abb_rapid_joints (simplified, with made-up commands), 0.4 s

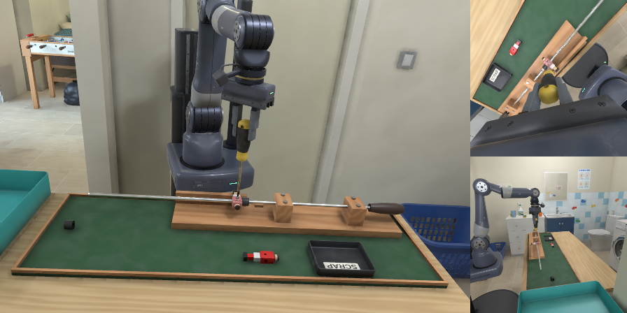R joints 0 17 74 0 89 48, 474 -1 1039, -1 0 -100, -74 -67 0, 31. Torso joints 386. Base. Camera 1200 -271 1332, -86 30 -42, 29 95 8
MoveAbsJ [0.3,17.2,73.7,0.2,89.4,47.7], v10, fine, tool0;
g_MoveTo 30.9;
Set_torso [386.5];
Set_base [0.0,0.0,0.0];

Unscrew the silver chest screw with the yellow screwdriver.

MoveAbsJ [0.3,17.1,73.9,0.3,89.1,99.1], v10, fine, tool0;
g_MoveTo 21.4;
Set_base [-0.1,-0.1,0.0];
